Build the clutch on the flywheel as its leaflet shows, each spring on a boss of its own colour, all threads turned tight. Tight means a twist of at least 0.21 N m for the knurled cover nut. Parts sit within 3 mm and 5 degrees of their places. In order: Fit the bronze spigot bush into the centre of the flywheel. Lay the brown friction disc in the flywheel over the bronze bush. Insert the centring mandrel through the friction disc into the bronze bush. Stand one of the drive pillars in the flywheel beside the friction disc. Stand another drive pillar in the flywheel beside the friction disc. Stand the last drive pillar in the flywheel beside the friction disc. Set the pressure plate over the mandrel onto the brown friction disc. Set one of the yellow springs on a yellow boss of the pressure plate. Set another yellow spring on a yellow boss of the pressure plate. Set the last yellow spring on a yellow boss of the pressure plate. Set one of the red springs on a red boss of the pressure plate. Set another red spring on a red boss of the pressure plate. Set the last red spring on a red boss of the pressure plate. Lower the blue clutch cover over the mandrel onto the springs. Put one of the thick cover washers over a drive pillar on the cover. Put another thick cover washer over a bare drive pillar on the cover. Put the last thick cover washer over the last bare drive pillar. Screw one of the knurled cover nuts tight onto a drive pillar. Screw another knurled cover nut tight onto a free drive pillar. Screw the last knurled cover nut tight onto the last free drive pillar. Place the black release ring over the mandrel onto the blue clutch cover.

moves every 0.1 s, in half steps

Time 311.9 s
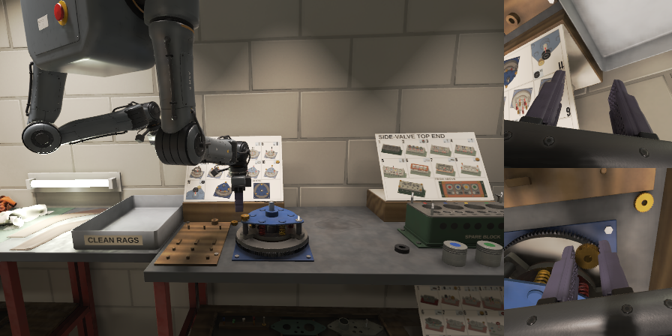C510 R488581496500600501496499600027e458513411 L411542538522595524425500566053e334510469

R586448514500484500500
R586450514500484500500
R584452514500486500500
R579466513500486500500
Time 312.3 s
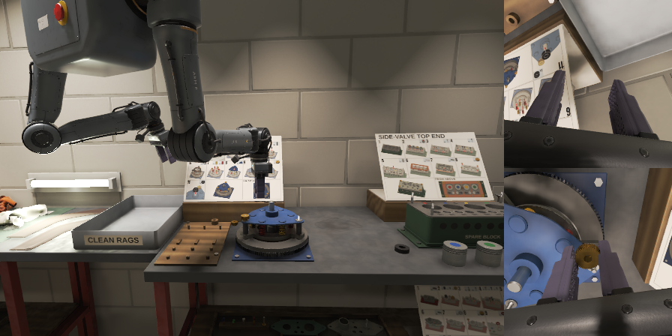C510 R507570499500600501485499599027e463512418 L411542538522595524425500566053e334510469

R572486512500488500500
R545510507499492498500
R520524504499496498500
R504520500
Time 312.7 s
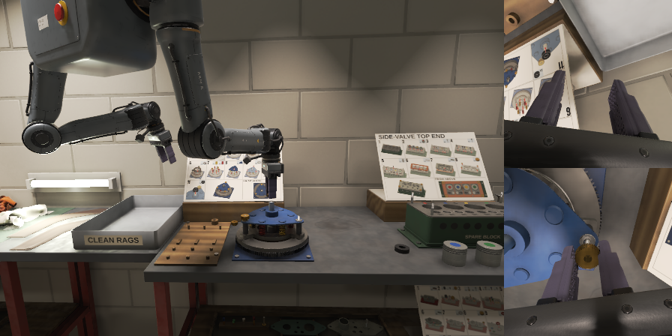C510 R515573501500600500479500598027e468511424 L411542538522595524425500566053e334510469

hold
hold
hold
R499508498
R497516499
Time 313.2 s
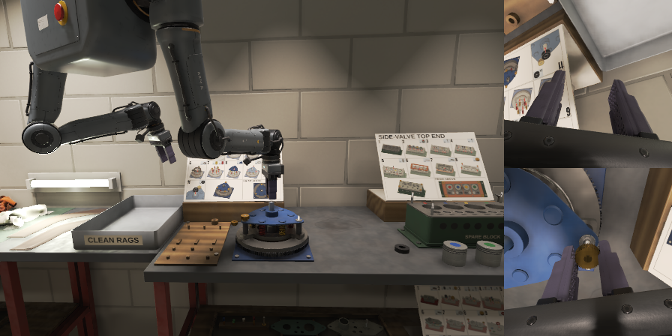C510 R515573501500600500479500598027e468511423 L411542538522595524425500566053e334510469

R497520499
R500518500
R501514502
R500512500
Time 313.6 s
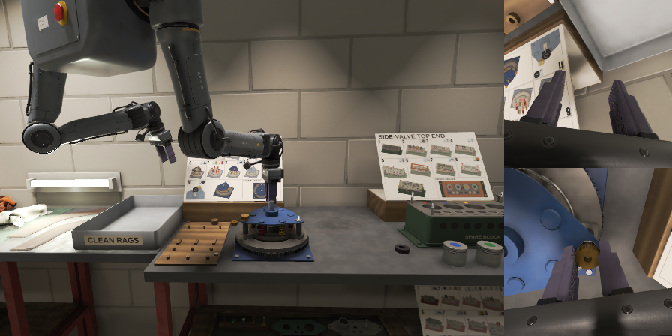C510 R515578500500600500479500598027e468511424 L411542538522595524425500566053e334510469

hold
R500502500498500501500
hold
hold
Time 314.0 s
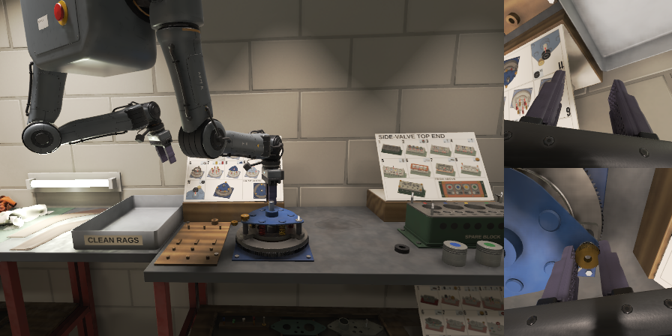C510 R515578501500600500479500598027e468511424 L411542538522595524425500566053e334510469

R500502500500540500500
R500502500500582500500
R500502500500596500500
R498502501500596500500
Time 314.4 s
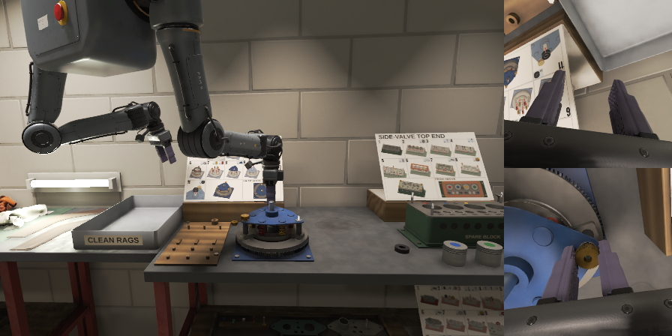C510 R515578500500600500527500596027e467511425 L411542538522595524425500566053e334510469

R498502501500598500500
R498502501500598500500e497498512
R498502501500598500500
R500502500500598500500
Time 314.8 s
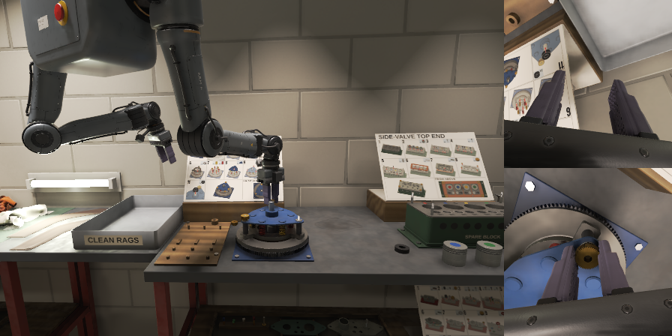C510 R515578500500600500585500553027e466510428 L411542538522595524425500566053e334510469

R500500500500596500500
R500500500500596500500
R498500501500598500500
R501500502500598500500
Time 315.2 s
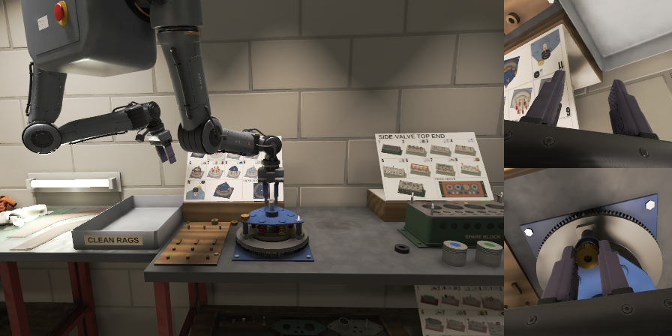C510 R515578500500600499598500482027e465509435 L411542538522595524425500566053e334510469

R501500502500598500500e487488537
R500500500502592499510
R500500500500558500509
R500500500500524500500
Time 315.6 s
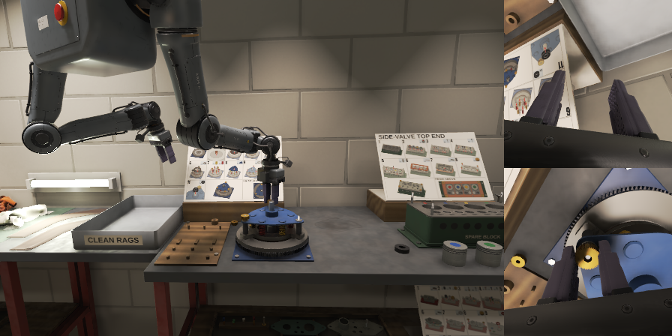C510 R515578500500600499570500429027e462506442 L411542538522595524425500566053e334510469

hold
hold
hold
hold
hold
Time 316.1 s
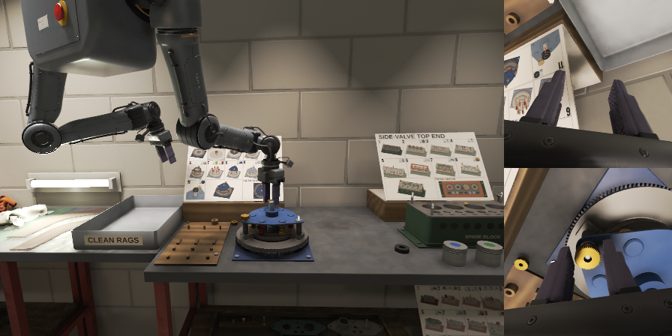C510 R515578500500600500568500427036e462506442 L411542538522595524425500566053e334510469

R500500500500456500500
R501500502500412500500
R501502497500400500500
R500500500500400500500
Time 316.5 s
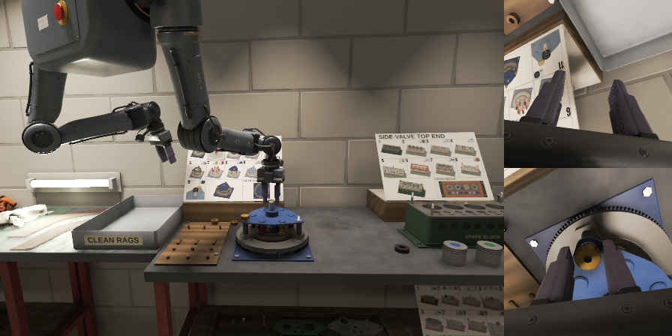C510 R515578501500600500598500480036e464508436 L411542538522595524425500566053e334510469

R500500500500398500500
R500500500501398502500
R500500500501398502500
R500500500500400500500
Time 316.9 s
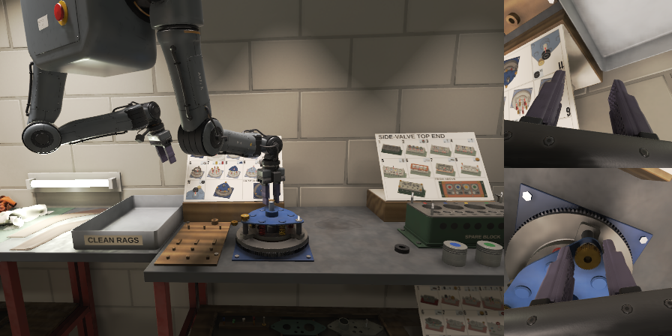C510 R515578501500600499583500556036e466510430 L411542538522595524425500566053e334510469

R500500500500400500500
R500500500501398502500
R500500500501398502500
R500500500501400502500
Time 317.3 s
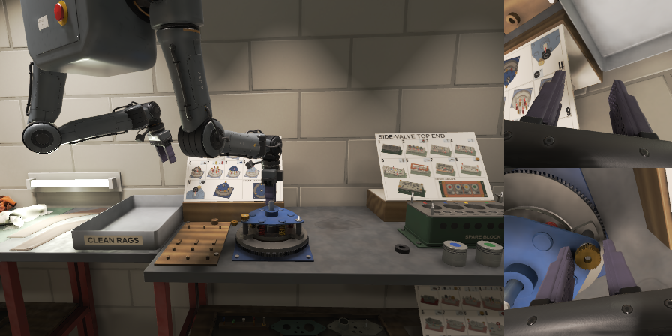C510 R515578501500600499519501598036e467511426 L411542538522595524425500566053e334510469

R500500500500400500500
R500500500500398500500
R500500500501398502500
R500500500501400502500
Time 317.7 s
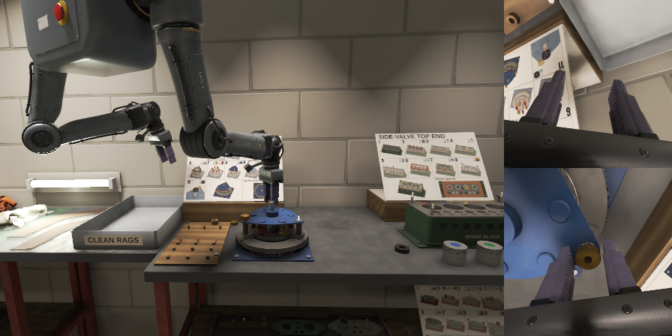C510 R515578501500600500444500583036e469511424 L411542538522595524425500566053e334510469

R500500500500400500500
R500500500500398500500e523496502
R501500502501398502500
R503500501501400502500
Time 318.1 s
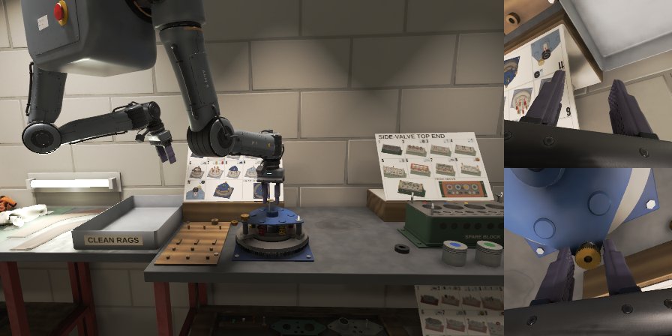C510 R515578501500600500402500519036e473510424 L411542538522595524425500566053e334510469

R500500500500398500500
R500500500500398500500
R500500500500400500500
R500500500500400500500
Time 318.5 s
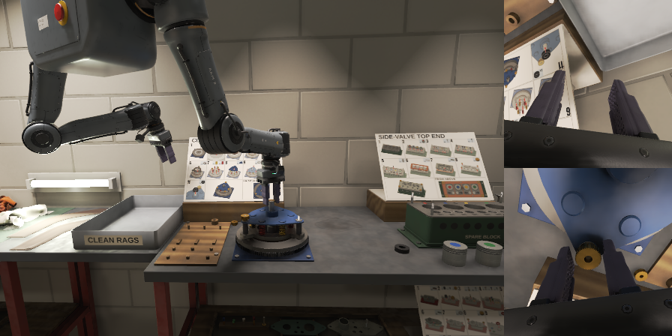C510 R515578500501600500417500444036e480509425 L411542538522595524425500566053e334510469

R498500501498398501500
R501498502498398501500
R501498502501398502500
R500500500501400502500
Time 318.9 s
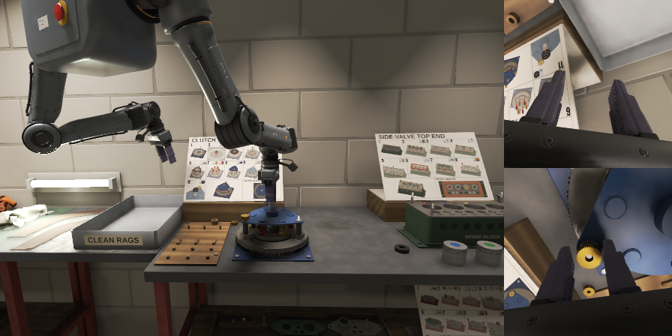C510 R515578501500600500482500402036e490505427 L411542538522595524425500566053e334510469

R499502498500400500500
R500500500500406500464
R500500500498440501500
R500500500498478501500
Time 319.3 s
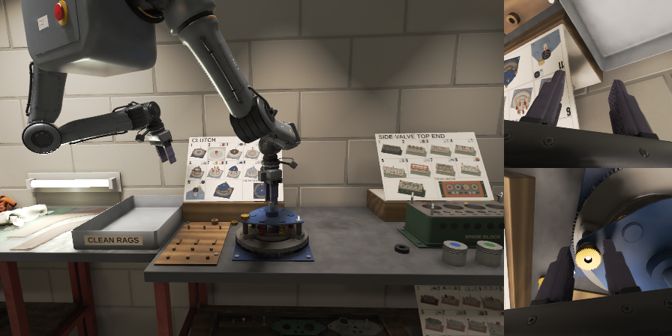C510 R515578500500600499537499407033e499500427 L411542538522595524425500566053e334510469

R498502501501494502500
hold
hold
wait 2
R499500503500546500500e475514499
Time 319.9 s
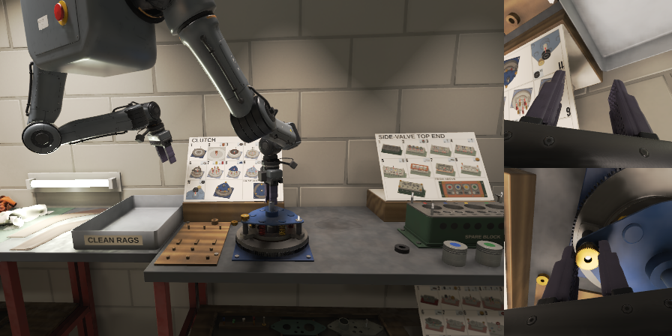C510 R515578500500600500539500408026e500500427 L411542538522595524425500566053e334510469

R499500503500590500500
R499500503502604499500
R501500502500604500500
R501500502500604500500
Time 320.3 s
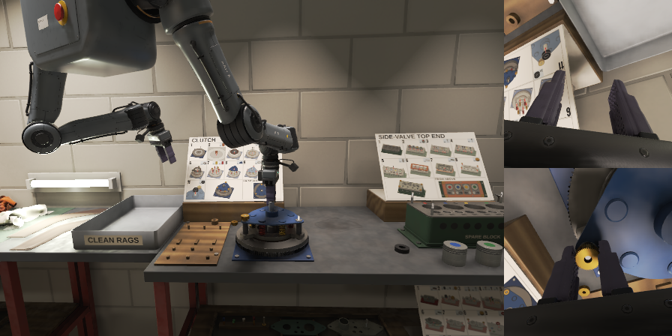C510 R515578500500600499469499405026e490505427 L411542538522595524425500566053e334510469

R501500502502606499500
R501500502500606500500
R500500500500606500500
R500500500500606500500
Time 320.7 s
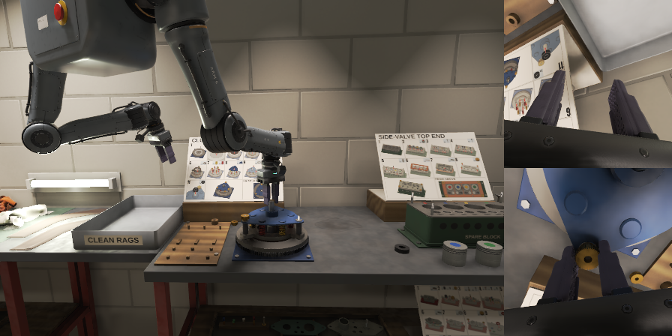C510 R515578500500600500411500455026e480508426 L411542538522595524425500566053e334510469

R500500500500606500500
R501500502500604500500
R501500502500604500500
R500500500500606500500
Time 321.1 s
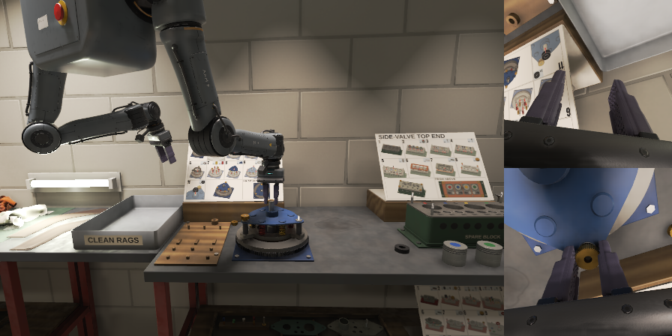C510 R515578500500600500405500531026e473510425 L411542538522595524425500566053e334510469

R500500500500606500500
R500500500500604500500
R500500500499604498500
R500500500499604498500
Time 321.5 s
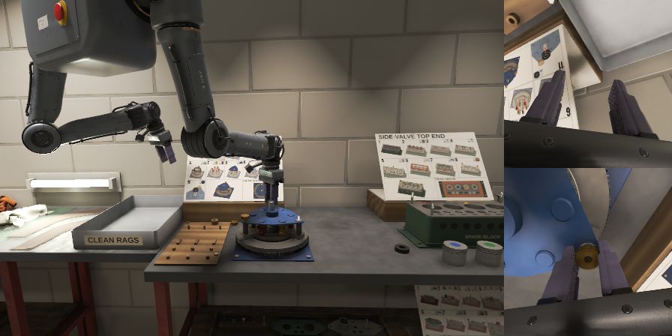C510 R515579500500600500455500589026e469511424 L411542538522595524425500566053e334510469

R500500500500606500500
R500500500500604500500
R500500500500604500500
R500500500500606500500
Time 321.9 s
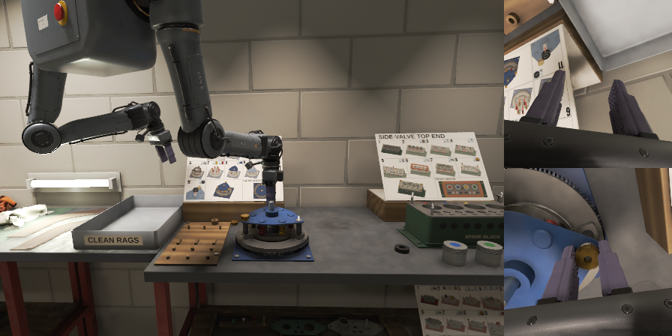C510 R515579501500600500532500595026e467511425 L411542538522595524425500566053e334510469

R500500500500604500500
R500498500500604500500
R500498500500604500500
R500498500500604500500
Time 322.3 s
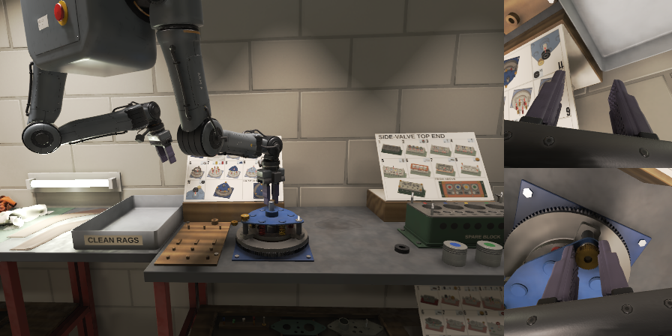C510 R515579501500600500590500544026e466510429 L411542538522595524425500566053e334510469

R500498500500604500500
R500498500500604500500
R500498500500604500500
R500498500500604500500e488488536
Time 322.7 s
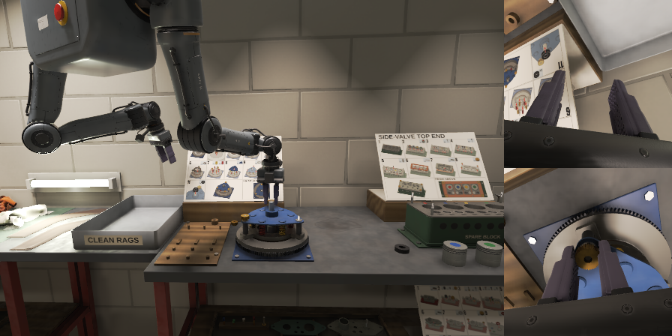C510 R515579501500600500595500468026e464508437 L411542538522595524425500566053e334510469

R500498500500598500510
R500498500500564500500
R500498500500526500500
hold
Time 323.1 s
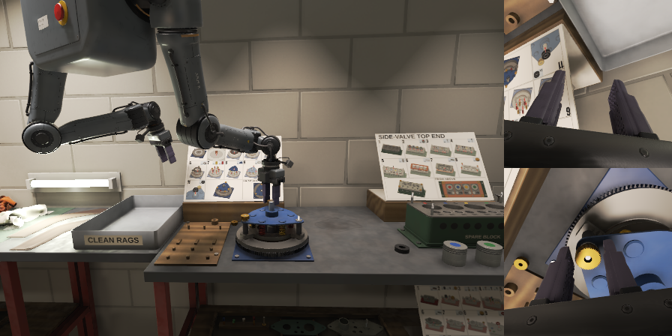C510 R515578501500600500568500427036e462506442 L411542538522595524425500566053e334510469

hold
hold
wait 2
R500500500500454500500
R500500500500408500500
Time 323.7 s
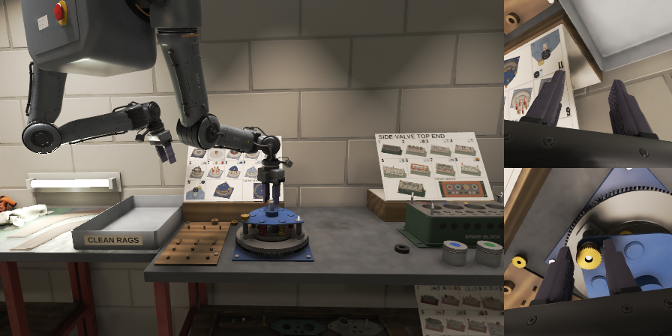C510 R515578501500600500578500437036e463507441 L411542538522595524425500566053e334510469

R501502497500394500500e515518451
R500500500500392500500
R500500500500392500500
R500500500503394501500
